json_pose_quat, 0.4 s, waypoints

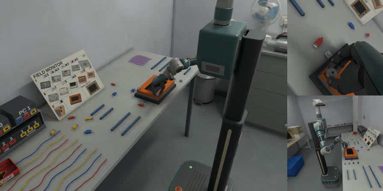R 383 -45 869, 0 0 -100, 94 35 0, 13, tips 15 33 124, 24 62 126, 6 60 125, -10 43 56, -22 42 51. Base. Camera -196 1072 1715, 43 -70 -57, -86 -51 -2
{"arm": {"position": [0.383, -0.045, 0.869], "rotation": [0.002, -0.568, -0.823, 0.001], "gripper": 0.013, "thumb": [0.015, 0.033, 0.124], "index": [0.024, 0.062, 0.126], "middle": [0.006, 0.060, 0.125], "ring": [-0.010, 0.043, 0.056], "little": [-0.022, 0.042, 0.051]}, "base": [0.000, 0.000, 0.000]}

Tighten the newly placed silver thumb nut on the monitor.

{"arm": {"position": [0.383, -0.042, 0.870], "rotation": [-0.001, -0.869, -0.494, -0.002], "gripper": 0.001, "thumb": [0.018, 0.046, 0.120], "index": [0.022, 0.053, 0.123], "middle": [0.005, 0.053, 0.121], "ring": [-0.010, 0.044, 0.055]}}
